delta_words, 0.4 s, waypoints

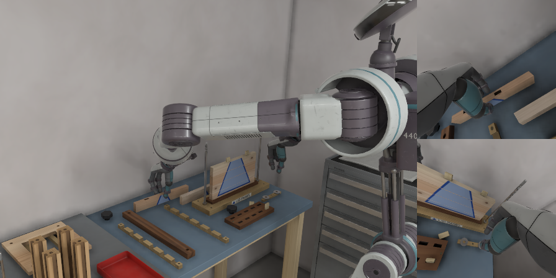R 316 740 1745, 0 100 0, -48 0 88, 7, tips 22 39 153, 23 78 155, 9 54 93. L -178 844 1692, -1 100 0, 67 1 -75, 31, tips 21 -32 153, 30 -84 154, 6 -84 154. Base. Camera 894, 1 33 94, 100 -3 0

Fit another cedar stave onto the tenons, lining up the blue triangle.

R right 0t500501500i500500500m500500500 L left 1 down 13 away 1 tipaway 0t500500500i500500500m500500500 B500500500
